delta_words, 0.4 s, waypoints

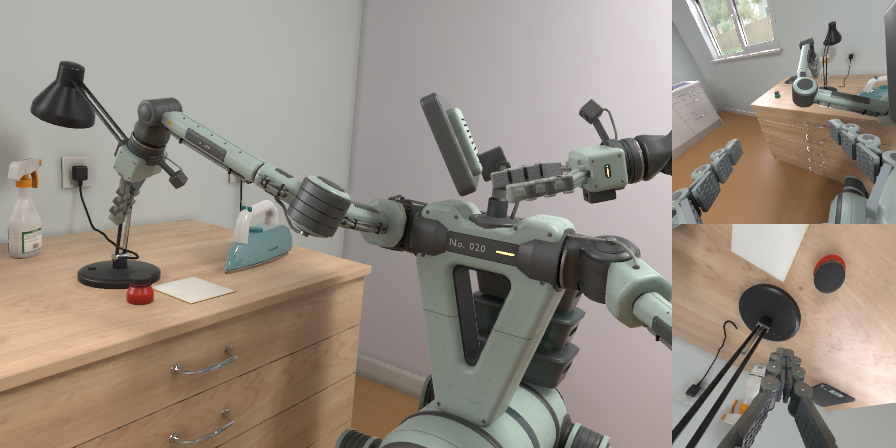R -410 239 1138, -42 85 33, -39 16 -91, 0. L 241 95 837, -95 29 10, 9 -2 100, 116. Camera 1197, 1 19 98, 100 -8 0

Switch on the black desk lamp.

R left 34 down 43 away 2 tipaway 4 cw 25 tipleft 10 L right 0
